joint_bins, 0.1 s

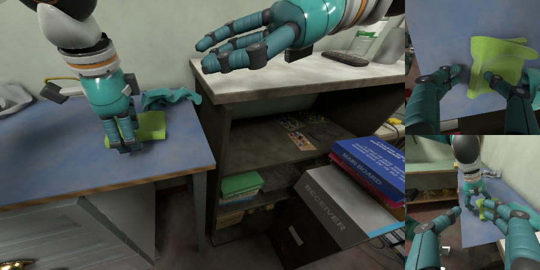R joints 65 62 -65 107 144 -37 12, 413 -12 1007, -6 94 -35, 100 8 5, 40, tips 0 -29 145, 12 28 147, -12 28 147. L joints 68 51 -69 113 62 -85 -91, 434 150 853, 20 5 -98, 95 23 21, 40, tips 0 29 145, 12 -28 146, -12 -28 147. Torso joints 487. Base. Head 0 40. Camera 193 0 1053, 77 0 -64, 0 -100 0

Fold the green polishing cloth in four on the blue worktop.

128 128 128 128 128 128 128 80 128 128 128 128 128 128 128 128 128 127 127 127 126 127 129 127 82 128 128 128 128 128 128 128 128 128 128 128 128 128 128 128
